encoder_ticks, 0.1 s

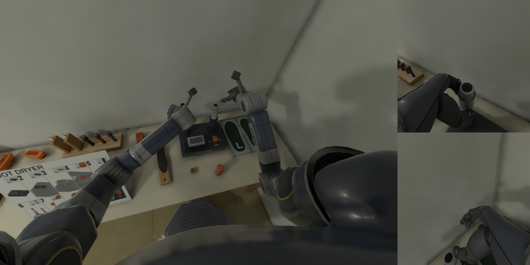R joints 48 27 -46 110 6 -74 76, 572 -270 299, 58 41 -71, 57 -82 0, 50, tips 15 14 124, 24 79 125, 6 79 125, -10 40 66, -21 39 60. L joints 0 47 -62 83 -4 -88 118, 575 -45 228, 40 -40 -83, -68 -73 2, 28, tips 15 -24 124, 24 -68 125, 6 -67 125, -10 -43 56, -22 -42 51. Torso joints 635. Base. Camera 103 -18 744, 54 -13 -83, -23 -97 0
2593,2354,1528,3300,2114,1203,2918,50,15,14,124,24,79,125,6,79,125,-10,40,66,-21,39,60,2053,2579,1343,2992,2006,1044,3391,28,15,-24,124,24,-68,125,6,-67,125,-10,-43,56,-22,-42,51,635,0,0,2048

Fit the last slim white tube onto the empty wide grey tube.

2593,2354,1528,3300,2115,1203,2918,50,16,14,124,24,79,125,6,79,125,-10,40,66,-21,39,60,2053,2570,1342,2984,2001,1057,3397,14,19,-57,111,21,-50,120,6,-51,118,-10,-42,56,-21,-41,51,635,0,0,2048
